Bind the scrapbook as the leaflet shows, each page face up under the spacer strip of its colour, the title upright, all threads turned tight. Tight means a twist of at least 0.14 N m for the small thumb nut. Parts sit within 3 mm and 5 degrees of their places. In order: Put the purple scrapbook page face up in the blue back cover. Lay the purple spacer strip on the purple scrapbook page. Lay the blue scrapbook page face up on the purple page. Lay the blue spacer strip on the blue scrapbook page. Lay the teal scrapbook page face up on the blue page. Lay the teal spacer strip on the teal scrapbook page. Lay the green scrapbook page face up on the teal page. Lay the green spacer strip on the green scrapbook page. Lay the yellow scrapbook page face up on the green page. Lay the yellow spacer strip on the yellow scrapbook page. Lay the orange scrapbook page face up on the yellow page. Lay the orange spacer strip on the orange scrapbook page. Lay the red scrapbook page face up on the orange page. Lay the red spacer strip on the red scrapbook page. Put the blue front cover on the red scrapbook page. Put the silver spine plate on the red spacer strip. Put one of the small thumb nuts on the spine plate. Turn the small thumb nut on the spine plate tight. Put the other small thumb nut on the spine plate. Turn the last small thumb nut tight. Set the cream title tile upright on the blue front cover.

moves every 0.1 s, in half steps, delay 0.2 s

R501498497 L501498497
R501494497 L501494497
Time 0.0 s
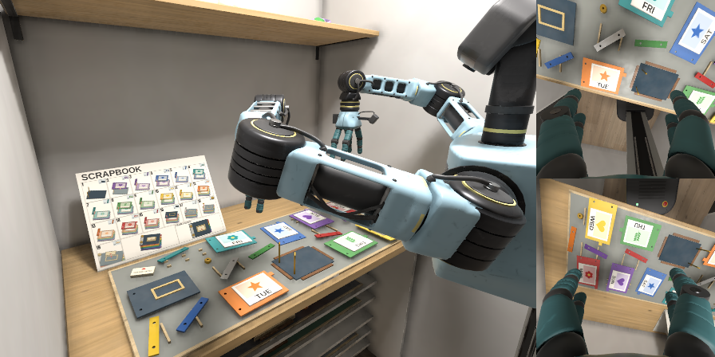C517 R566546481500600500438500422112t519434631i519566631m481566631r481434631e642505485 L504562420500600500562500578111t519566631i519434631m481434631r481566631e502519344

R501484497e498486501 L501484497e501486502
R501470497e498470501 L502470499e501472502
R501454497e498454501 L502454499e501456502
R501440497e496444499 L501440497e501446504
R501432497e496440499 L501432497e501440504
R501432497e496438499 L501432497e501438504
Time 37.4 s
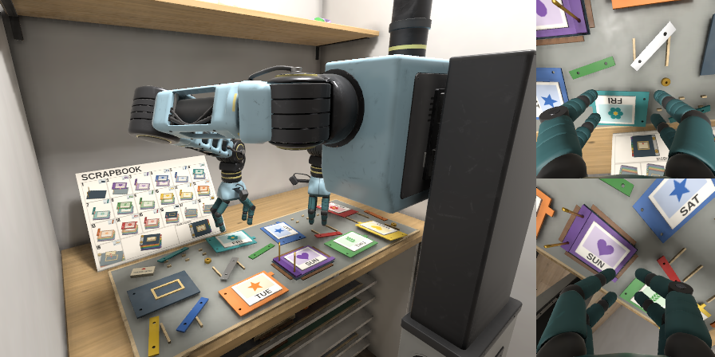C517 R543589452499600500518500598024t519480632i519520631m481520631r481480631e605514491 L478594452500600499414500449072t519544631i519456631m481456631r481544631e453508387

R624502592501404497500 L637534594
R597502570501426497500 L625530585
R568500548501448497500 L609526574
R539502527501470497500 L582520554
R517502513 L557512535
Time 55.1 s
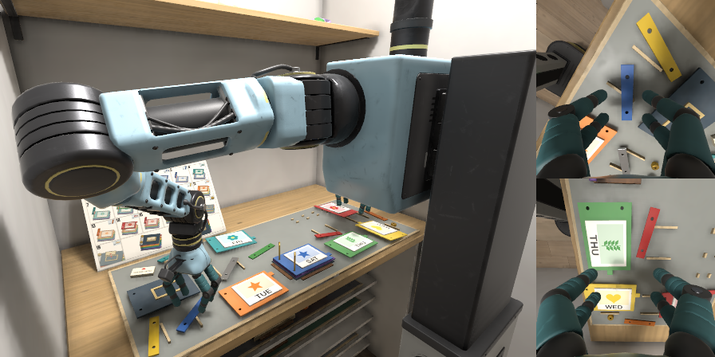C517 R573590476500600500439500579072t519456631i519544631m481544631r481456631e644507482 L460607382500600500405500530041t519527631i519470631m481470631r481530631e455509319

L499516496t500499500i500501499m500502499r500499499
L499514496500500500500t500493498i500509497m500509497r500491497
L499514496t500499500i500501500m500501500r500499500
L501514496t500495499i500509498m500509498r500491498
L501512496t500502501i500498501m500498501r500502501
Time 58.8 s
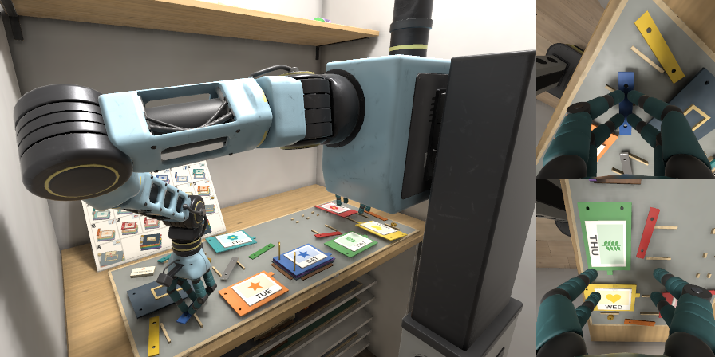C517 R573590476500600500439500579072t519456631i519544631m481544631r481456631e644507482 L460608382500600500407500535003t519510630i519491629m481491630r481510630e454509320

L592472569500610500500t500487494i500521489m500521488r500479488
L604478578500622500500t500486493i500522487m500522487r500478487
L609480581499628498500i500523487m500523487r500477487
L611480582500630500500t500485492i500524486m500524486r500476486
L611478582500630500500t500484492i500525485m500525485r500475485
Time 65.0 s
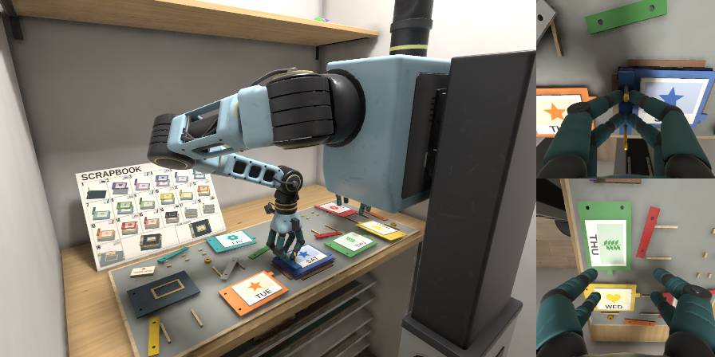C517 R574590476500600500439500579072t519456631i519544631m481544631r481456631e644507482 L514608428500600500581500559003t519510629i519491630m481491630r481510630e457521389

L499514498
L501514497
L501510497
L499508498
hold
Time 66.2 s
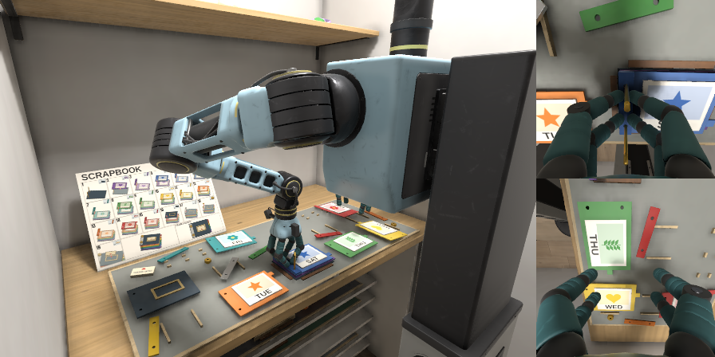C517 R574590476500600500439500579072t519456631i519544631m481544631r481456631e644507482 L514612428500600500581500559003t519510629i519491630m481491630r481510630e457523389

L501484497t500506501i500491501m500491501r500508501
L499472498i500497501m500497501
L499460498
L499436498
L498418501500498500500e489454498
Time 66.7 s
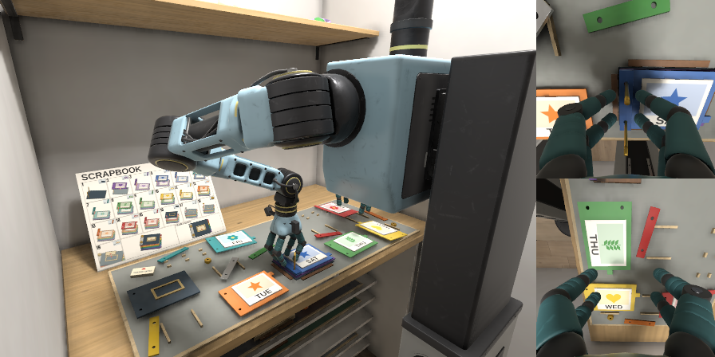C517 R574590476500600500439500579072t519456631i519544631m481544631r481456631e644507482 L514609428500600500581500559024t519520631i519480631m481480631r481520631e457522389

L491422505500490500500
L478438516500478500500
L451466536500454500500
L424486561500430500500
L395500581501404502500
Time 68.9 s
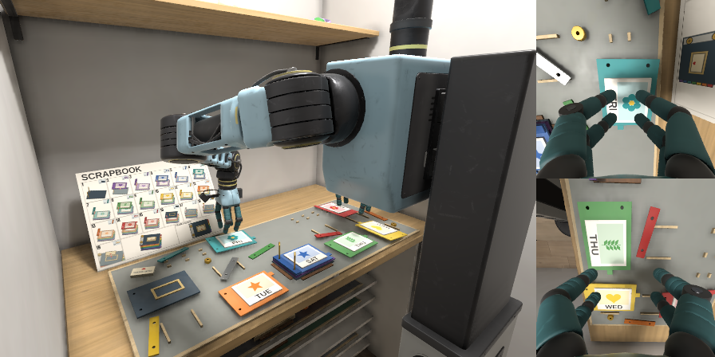C517 R574590476500600500439500579072t519456631i519544631m481544631r481456631e644507482 L469603465497600499449499586024t519520631i519480631m481480632r481520631e460521394

L496534501496500501500
L496538501497500503500
L496536501497500503500
L496532499
L497526499
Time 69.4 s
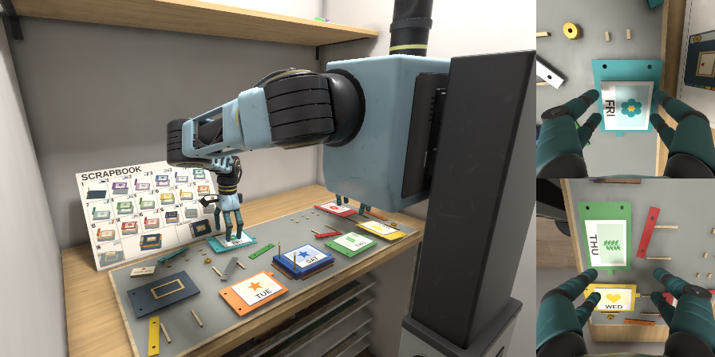C517 R574590476500600500439500579072t519456631i519544631m481544631r481456631e644507482 L468608465496600498449500586070t519544631i519457632m481457632r481543631e463523396

L497518499
L499512498
hold
Lm500499500
hold
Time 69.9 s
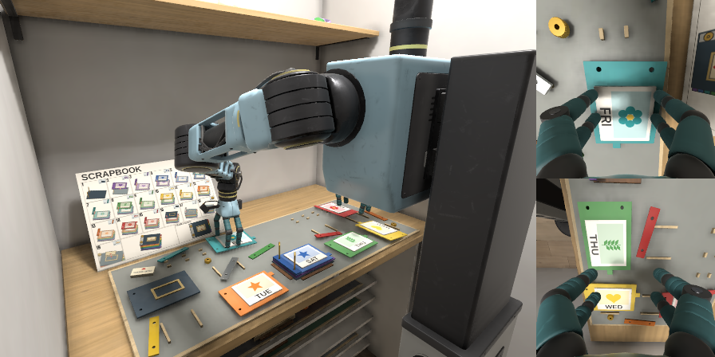C517 R574590476500600500439500579072t519456631i519544631m481544631r481456631e644507482 L468613466495600497449500586072t519544631i519456631m481456631r481544631e465526398

Li500499499
Lm500499499
hold
Lt500501499
Li500506500m500508500
Lm500506501r500499500
Lt500499501i500507501m500507501
Lt500499501i500506501
Li500506500r500499500
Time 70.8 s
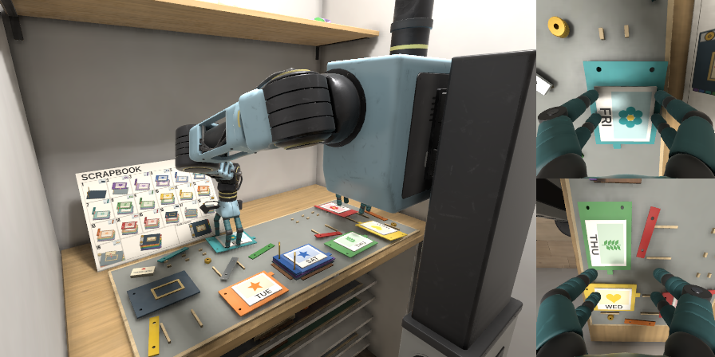C517 R574590476500600500439500579072t519456631i519544631m481544631r481456631e644507482 L468614466495600497449500586071t519545630i519458630m481457631r481545631e465526398

Lm500505500
Li500505500
Li500505500m500505500
Li500502500m500501500r500498500
Lt500489499i500517498m500517498r500482499
Lt500479498i500532493m500531494r500467495
Lt500473496i500541488m500539489r500460491
Lt500476496
Li500539488
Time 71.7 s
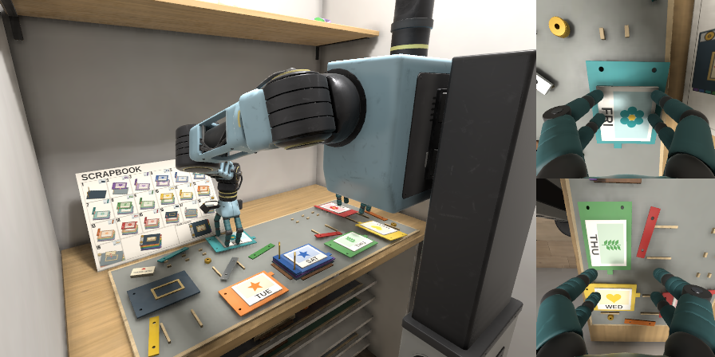C517 R574590476500600500439500579072t519456631i519544631m481544631r481456631e644507482 L468613466495600497449500586061t518540631i519463631m481463631r481540631e465526398

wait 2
L501488497
L504468494
L521432486500498500500
L544402474
L579396453501496497500
L611408436501494497500
L637438420501494496500
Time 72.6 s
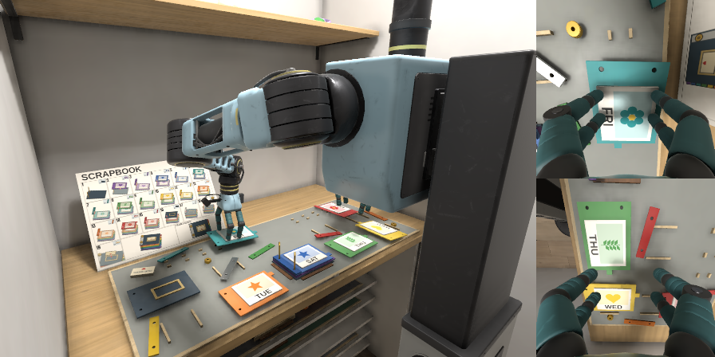C517 R573590476500600500439500579072t519456631i519544631m481544631r481456631e644507482 L470605464495600497449500586060t519541631i519464631m481463631r481540631e461522395

L654466412501492496500
L662488407500492494500e500500500
L666498406502492493500
L657500411
L644502420501494496500
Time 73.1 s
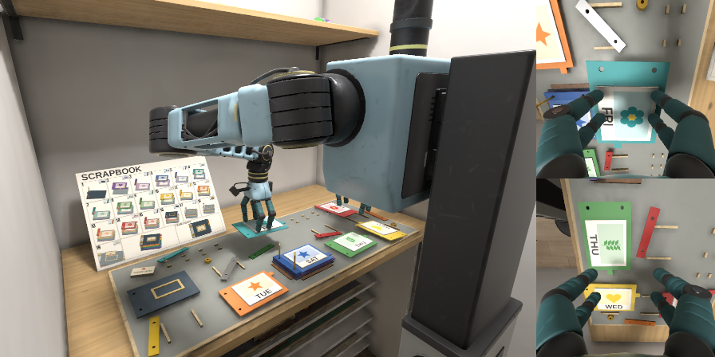C517 R574590476500600500439500579072t519456631i519544631m481544631r481456631e644507482 L497594450497600499445499583061t519541631i519463631m481463631r481540631e456517390

L611504436501494496500
L577506454
L543504472
hold
L508500493
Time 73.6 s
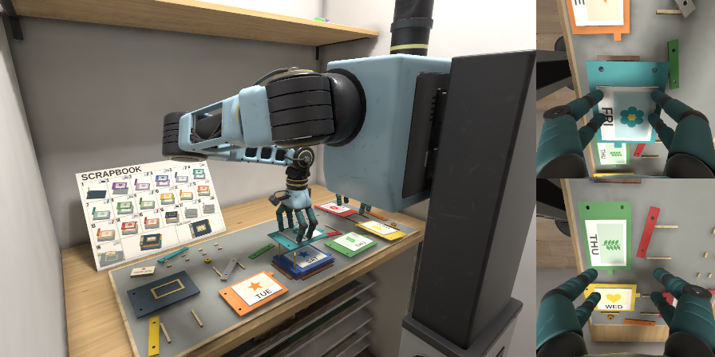C517 R574590476500600500439500579072t519456631i519544631m481544631r481456631e644507482 L523594436499600500441499581061t519541631i519463631m481463631r481540631e461520395

hold
hold
hold
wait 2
L499500496
L499506496
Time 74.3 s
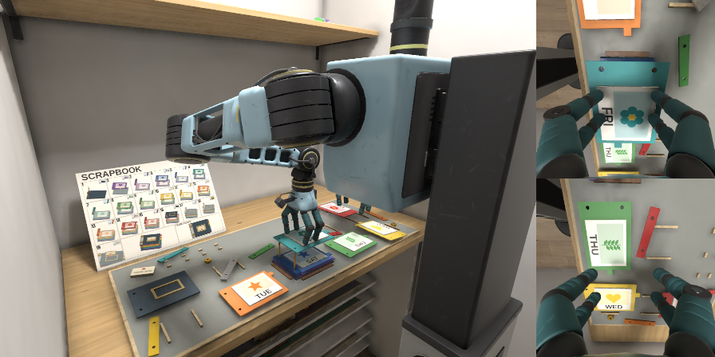C517 R574590476500600500439500579072t519456631i519544631m481544631r481456631e644507482 L525595434500600500441500581061t519541631i519463631m481463631r481540631e462521396

L499510496
L499512498
L499514498
L499514498
L499516496
L501514496
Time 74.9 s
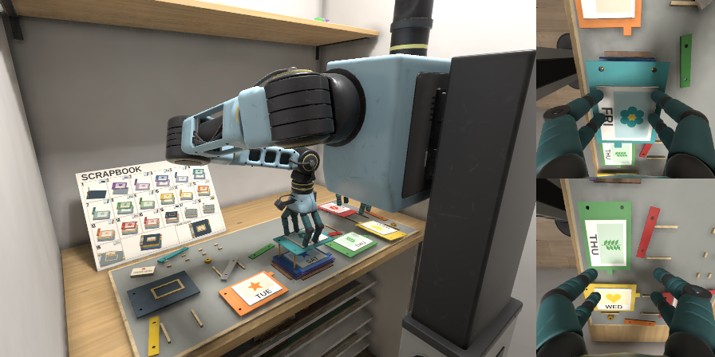C517 R574590476500600500439500579072t519456631i519544631m481544631r481456631e644507482 L525596434500600500441500581061t519541631i519463631m481463631r481540631e462522396

L501514497
L501514497
L499514498
L499514498
L499514498
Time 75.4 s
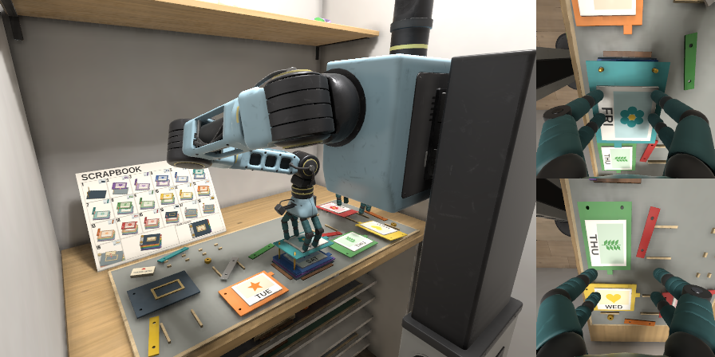C517 R574590476500600500439500579072t519456631i519544631m481544631r481456631e644507482 L525600434500600500441500581061t519541631i519463631m481463631r481540631e463524396

L499514498
L499514496
L499514496
L501514497
L501514497
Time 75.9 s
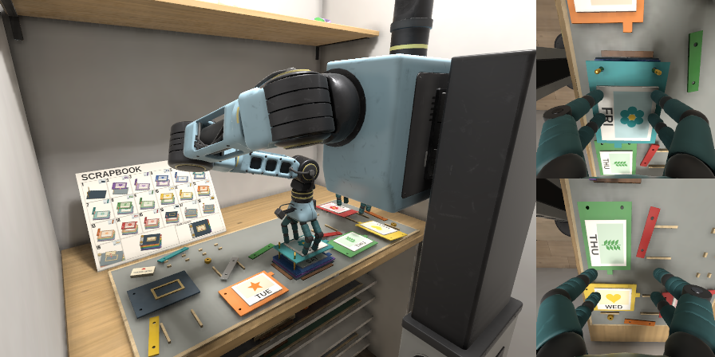C517 R574590476500600500439500579072t519456631i519544631m481544631r481456631e644507482 L525603434500600500441500581061t519541631i519463631m481463631r481540631e463525396

L499516498
L499516498
L499514498
L499514498
L499514496
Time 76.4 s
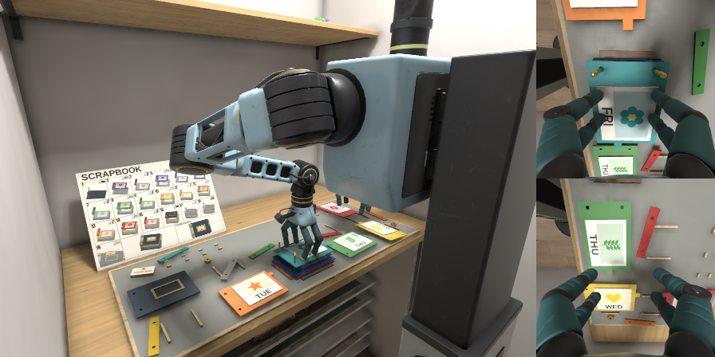C517 R574590476500600500439500579072t519456631i519544631m481544631r481456631e644507482 L525606434500600500441500581061t519541631i519463631m481463631r481540631e464527396

L499514496
L499514496
L501510497
L501508497
hold
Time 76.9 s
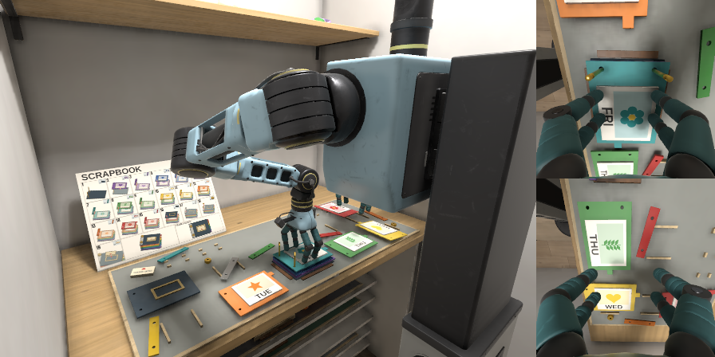C517 R574590476500600500439500579072t519456631i519544631m481544631r481456631e644507482 L525609434500600500441500581061t519541631i519463631m481463631r481540631e464528396

hold
L499500498r500462490
L499498498t500480497i500533491m500531492r500467493
Lt500491500i500515499m500514499r500484499
L499496498t500502500i500496500m500496500r500501500
L499490498t500505500i500491500m500492500r500505500e497490503
L499484498t500506500i500490500m500490500r500506500e498486505
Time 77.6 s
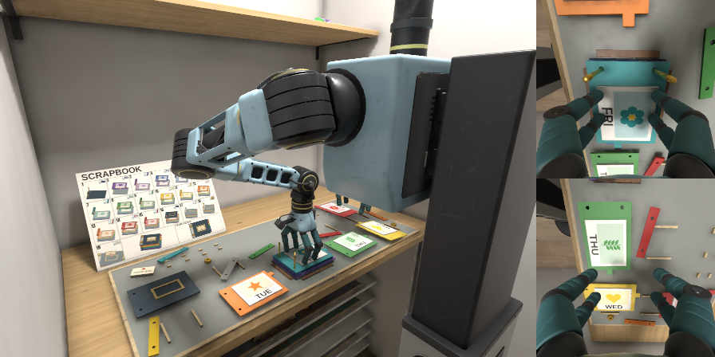C517 R574590476500600500439500579072t519456631i519544631m481544631r481456631e644507482 L525610434500600500441500581061t519540631i519463631m481463631r481540631e464529396

L499472498t500504500i500493500m500493500r500505500
L495458498t500501500i500498500m500497500r500502500
L477436500500496500500
L450422503500494500500
L410430508500490500500
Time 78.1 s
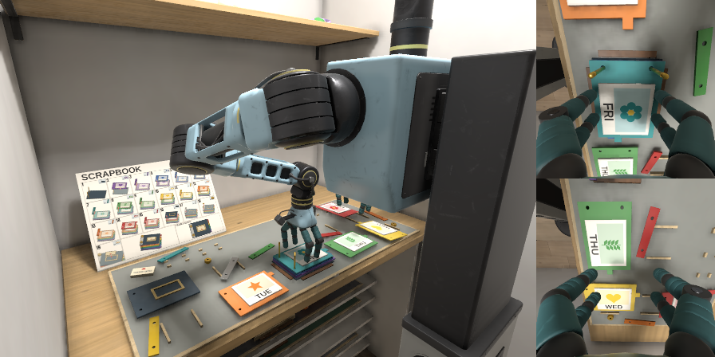C517 R574590476500600500439500579072t519456631i519544631m481544631r481456631e644507482 L525606434500600500441500581074t519546631i519455631m481454631r481545631e464526396

L372452511500488500500
L342474515500484500500
L323488515500482500500
L314494519500480500500
L309496518501480502500
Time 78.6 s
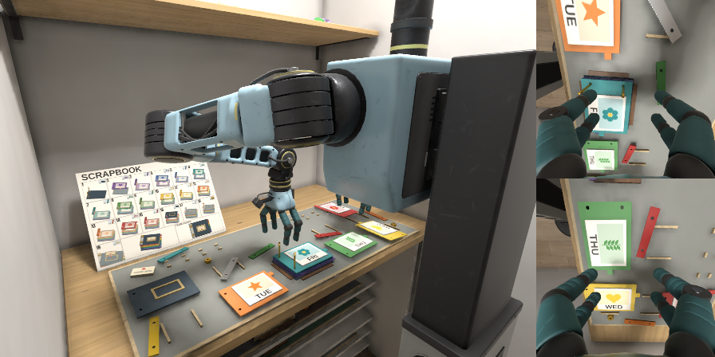C517 R574590476500600500439500579072t519456631i519544631m481544631r481456631e644507482 L507594436500600500436500577074t519546631i519455631m481454631r481545631e454518385

L309498518499480503500e481478452
L309498518499480503500
L309504518501480502500
L311512518501480502500
L322534518501482504500
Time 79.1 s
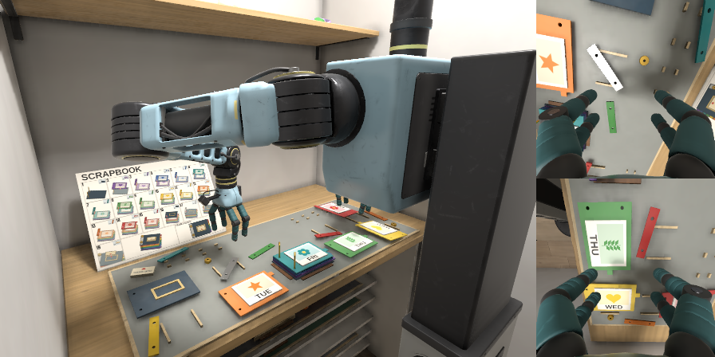C517 R574590476500600500439500579072t519456631i519544631m481544631r481456631e644507482 L469594441501600500426501567074t519546631i519455631m481454631r481545631e448513372

L340552516501484504500
L379556511501488504500
L415548506501492504500
L453532504
hold
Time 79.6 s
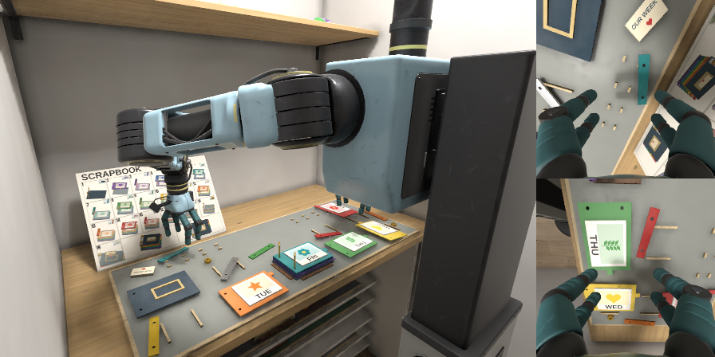C517 R573590476500600500439500579072t519456631i519544631m481544631r481456631e644507482 L435601445501600499419501558074t519546631i519455631m481454631r481545631e449517375

L496508499
hold
hold
hold
hold
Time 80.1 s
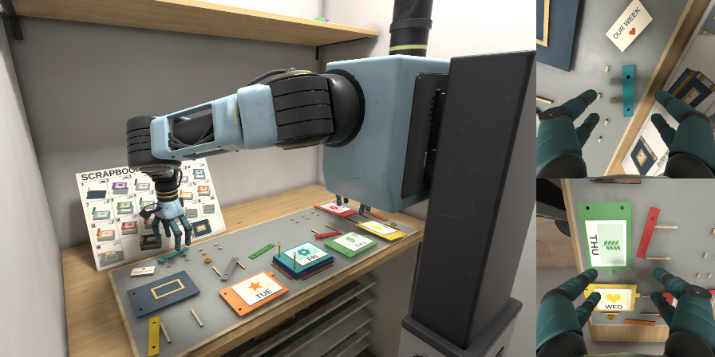C517 R574590476500600500439500579072t519456631i519544631m481544631r481456631e645507482 L429605445500600500417500557074t519546631i519455631m481454631r481545631e451520378

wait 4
L502482499
L502464499
L501436497
L501418497
R501498497 L503422497499498498500
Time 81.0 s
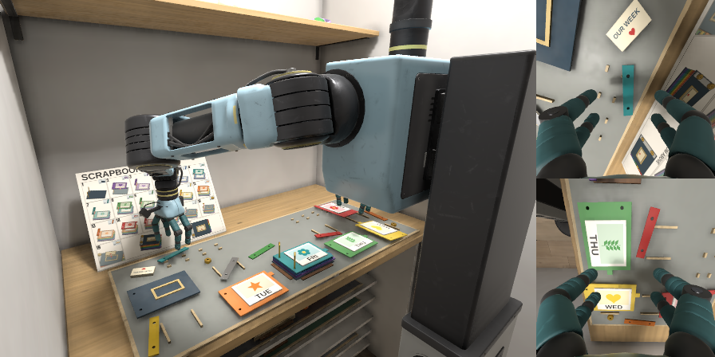C517 R573590476500600500439500579072t519456631i519544631m481544631r481456631e644507482 L429603445499600500418499557074t519546631i519455631m481454631r481545631e450519377

L501442497
L501466497
hold
L502494499
hold
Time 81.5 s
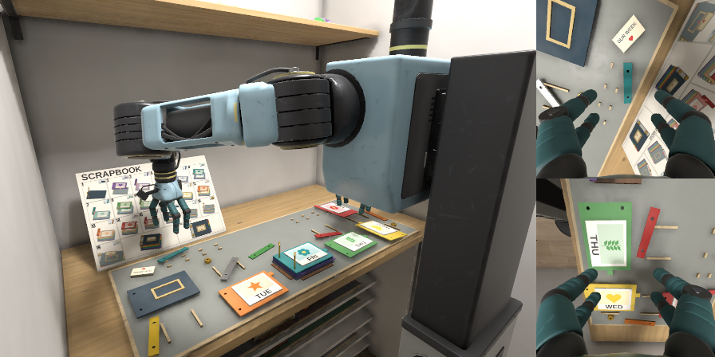C517 R574590476500600500439500579072t519456631i519544631m481544631r481456631e644507482 L429590445500600500417500556074t519546631i519455631m481454631r481545631e448513374

hold
R501504497 L501502497
R501514497e496510501 L501512497e501512504
R501524497e496522501 L501524497e501522504
R502526499e498526501 L502526499e501526504
hold
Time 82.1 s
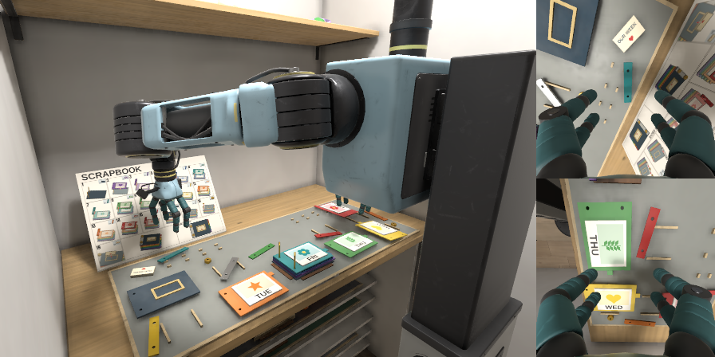C517 R573591476500600500439500579072t519456631i519544631m481544631r481456631e644507482 L429590445500600500417500556074t519546631i519455631m481454631r481545631e448513374

L502506499
hold
R501500497
hold
hold
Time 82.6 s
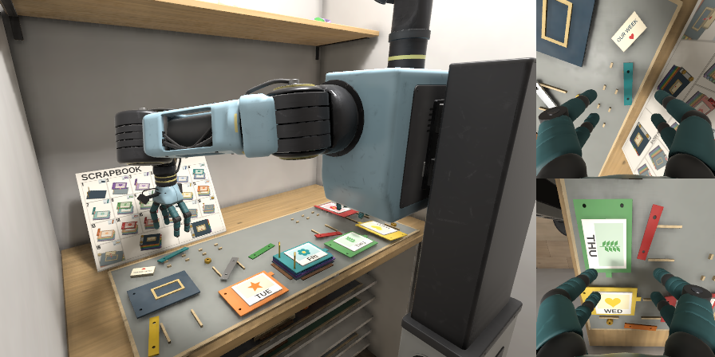C517 R574594476500600500439500579072t519456631i519544631m481544631r481456631e644511482 L429594445500600500417500556074t519546631i519455631m481454631r481545631e448517374

R496508482 L501500497500512500500t500493500i500507500m500507500r500493500
R489518463 L501502497503526501500t500488500i500512500m500512500r500488500
R479534433500498500500 L500506500503552501500t500488500i500512500m500512500
R471544411 L500510500504578501500t500488500i500512500m500512500r500488500
R471544411499498503500 L498512501504604501500t500488500i500512500m500512500r500488500
R476536426 L498514501506622500500t500488500i500512500m500512500r500488500
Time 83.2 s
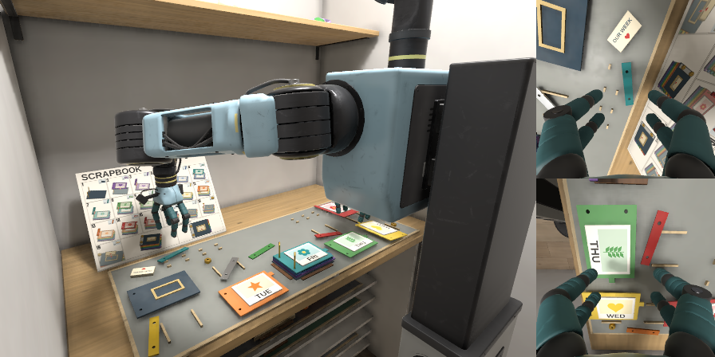C517 R572597471500600501439500579072t519456631i519544631m481544631r481456631e641512484 L429594445500600500425500566054t519535631i519464631m481464631r481536631e448517374

R487522451 L500514500506634500500m500509500r500491500
R495512474 L501514502506638500500t500493498i500511497m500511497r500489497
L501514502508640497500t500497500i500505500m500505500r500495500
L499516503506640498500t500494498i500510497m500510497r500490497
L499516503505642496500t500486495i500520492m500520492r500480492
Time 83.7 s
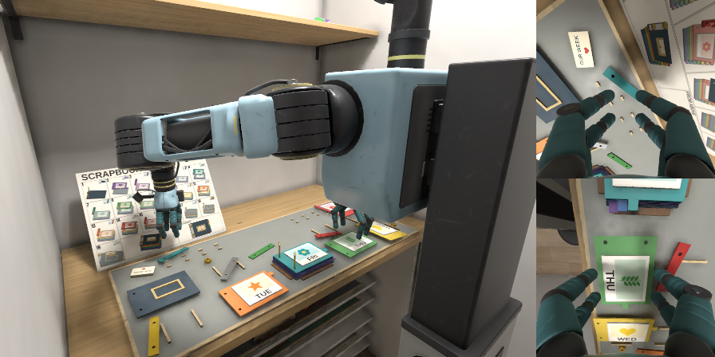C517 R567603458500600500439500579072t519456631i519544631m481544631r481456631e631517488 L429597446502600503496497600024t519520631i519479631m481479631r481521631e448519374

L499516503504642494500t500497500i500504499m500504499r500495499
L499516504504642494500t500506503i500493503m500493503r500507503
L499516504502640493500i500488505
L499516504502640493500
L501516504500640494500
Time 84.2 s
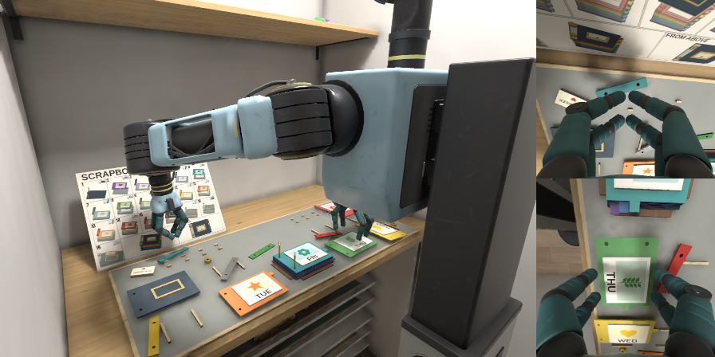C517 R567604458499600500439500579072t519456631i519544631m481544631r481456631e631517488 L428601447509600501581492559007t519513630i519490628m481489628r481510629e450522378

L501514502499630496500
L501512502499616496500r500501500
L503508501497590499500
L503506501497564499500
L502504499500536500500
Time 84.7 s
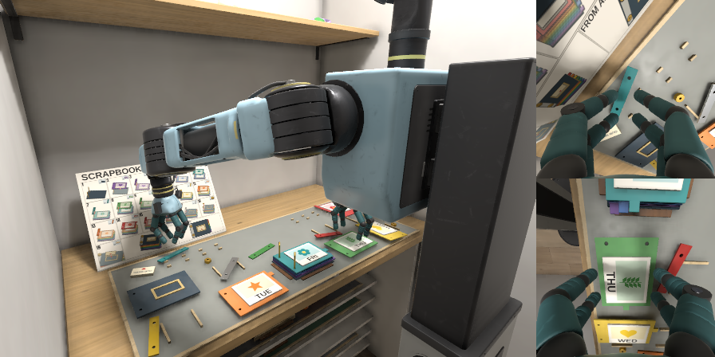C517 R567604458499600500439500579072t519456631i519544631m481544631r481456631e631517488 L428604448510599492595488471019t519518631i519482631m481483631r481517631e455525387

L501502497500518500500
hold
L501500497
hold
hold
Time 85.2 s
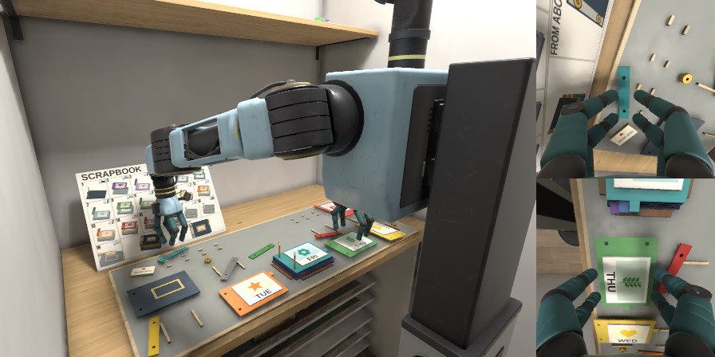C517 R567604458499600500439500579072t519456631i519544631m481544631r481456631e631517488 L428605448508599489583487446020t519518631i519482631m481483631r481518631e457526389

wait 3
R502500499
hold
hold
L503506497
L502516495
L502524495
L502530493499500503500
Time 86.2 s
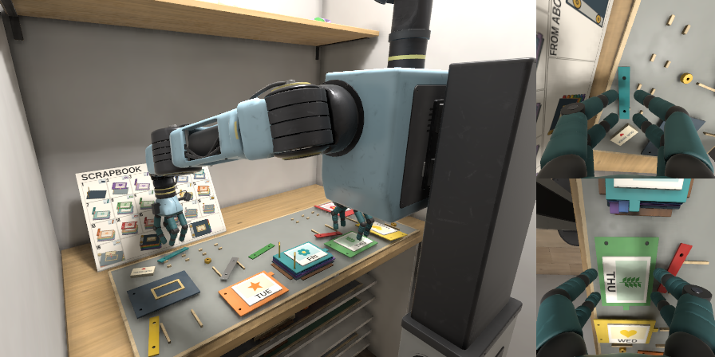C517 R568604458499600500439500579072t519456631i519544631m481544631r481456631e631517488 L428605448508599489583487445020t519518631i519482631m481483631r481518631e457526390

L502530493
L502530493499500504500
L502528495
L504524494
L503516497
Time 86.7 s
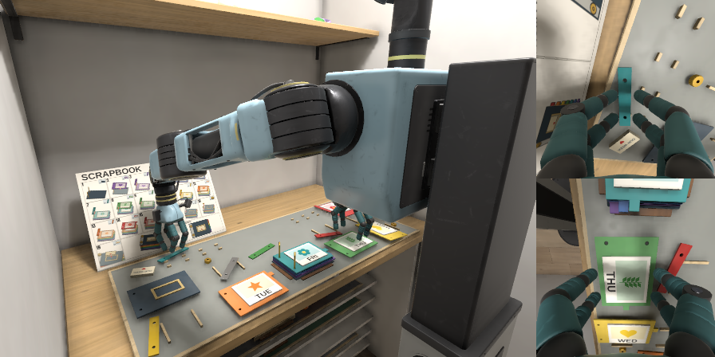C517 R568604458499600500439500579072t519456631i519544631m481544631r481456631e631517488 L428611447507599488583488446020t519518631i519482631m481483631r481518631e459529391

L502510495
hold
hold
hold
hold
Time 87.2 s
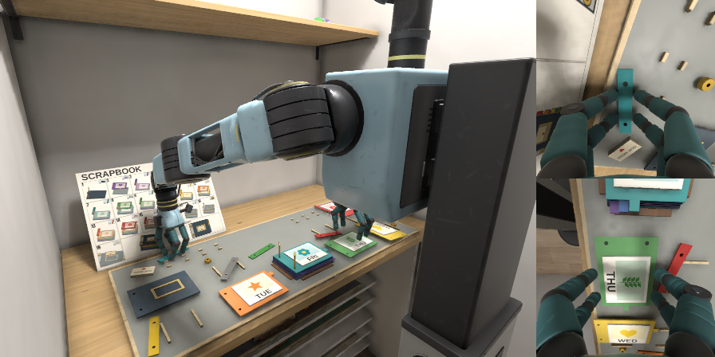C517 R568604458499600500439500579072t519456631i519544631m481544631r481456631e631517488 L428615447506599488583488446020t519518631i519482631m481483631r481518631e461531392

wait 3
Lt500494500i500505500m500505500r500495500
hold
Lt500494500i500505500m500505500r500495500
Lt500500499i500500499m500499500r500495500
Lt500493497i500510496m500508497r500492497
hold
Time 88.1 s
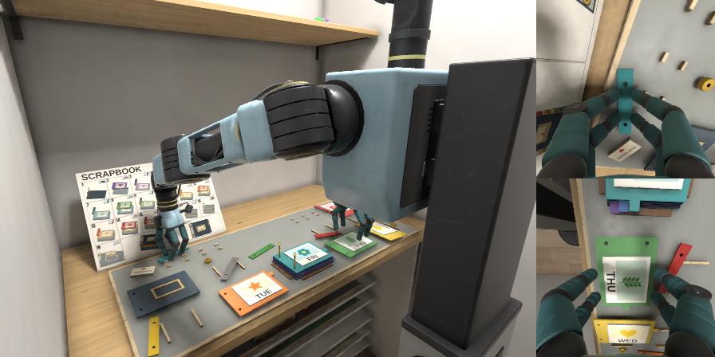C517 R568604458499600500439500579072t519456631i519544631m481544631r481456631e631517488 L428615447506599488583489446013t519514632i519485632m481486631r481514631e461531392

Lm500508497
Lt500496499i500506498m500506498r500496498
Lt500496499i500507498m500507498r500495498
Lt500495498i500508497m500508497r500493497
Li500509496m500509496r500492496
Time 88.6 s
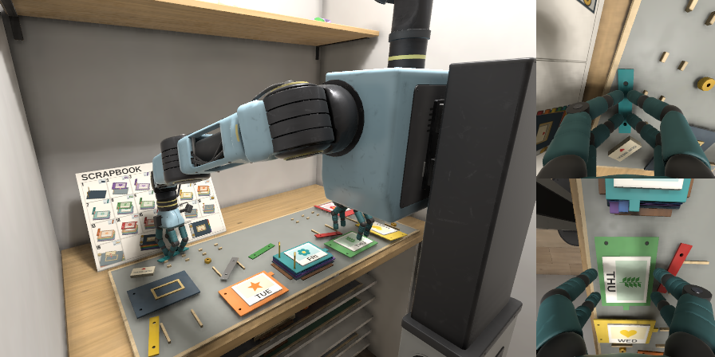C517 R568604458499600500439500579072t519456631i519544631m481544631r481456631e631517488 L428615447506599488583489446003t519509630i519490630m481490630r481509630e461531392

Lt500494497i500511495m500511495r500491495
Lt500493497i500512495m500512495r500489495
L503494497t500492497i500513494m500513494r500488495
L503480497t500491496i500514493m500514493r500487494
L511460496500496500500t500490496i500515493m500515493r500486493
